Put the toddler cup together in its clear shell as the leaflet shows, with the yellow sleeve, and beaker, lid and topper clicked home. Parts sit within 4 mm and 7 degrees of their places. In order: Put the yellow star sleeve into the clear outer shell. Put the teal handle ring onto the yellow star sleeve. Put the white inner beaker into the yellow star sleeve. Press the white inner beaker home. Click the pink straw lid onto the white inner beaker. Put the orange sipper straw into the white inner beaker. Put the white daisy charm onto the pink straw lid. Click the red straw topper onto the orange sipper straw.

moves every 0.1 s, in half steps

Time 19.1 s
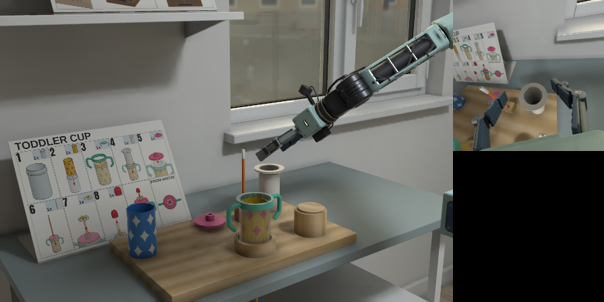C515 R529593594436563544556500583108e651505563

R495522506
R491540512
R493542510e495546519
R496532505e499538516
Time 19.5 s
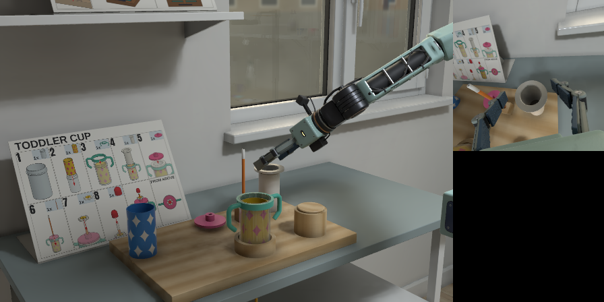C515 R528601596436563543556500583108e649512566

R500516500
R500506500
hold
R500500500500500500464
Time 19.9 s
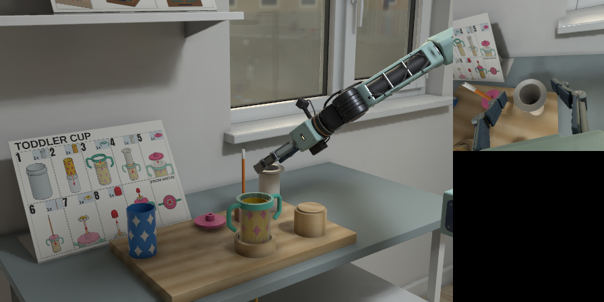C515 R528602596436563544556500583108e649515567

hold
hold
hold
hold
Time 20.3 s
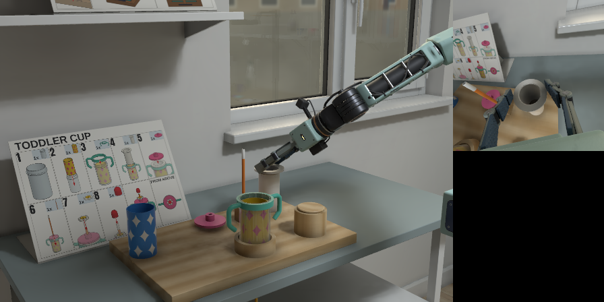C515 R528602596436563544556500583081e649515567

hold
hold
hold
R500474500
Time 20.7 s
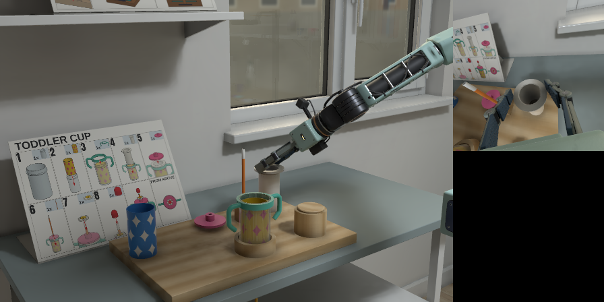C515 R528602596436563544556500583080e649515567

R499446496
R495430471
R488428444e490436470
R485436424e485444471
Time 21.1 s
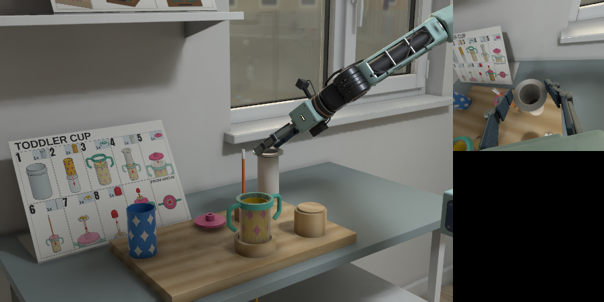C515 R526587588436563544556500583080e649502562

R482446413e479452473
R480450407e476456475
R480452407e472456473
R481452409e471454469
